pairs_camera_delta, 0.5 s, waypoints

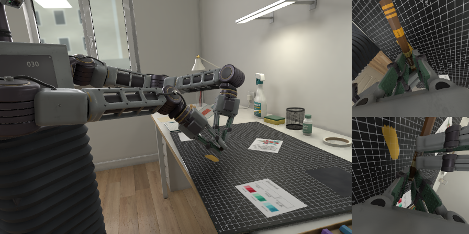R 143 97 728, 74 66 13, 67 -71 -21, 15. L 159 73 787, -21 97 -10, 98 22 2, 20. Camera 346, -8 -97 -22

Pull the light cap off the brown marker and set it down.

R: position x=+0 y=+2 z=-10 rotation rx=+0.0 ry=-0.4 rz=-0.2 grip=-15 | L: position x=+0 y=+0 z=+0 rotation rx=+0.0 ry=+0.0 rz=+0.0 grip=-20
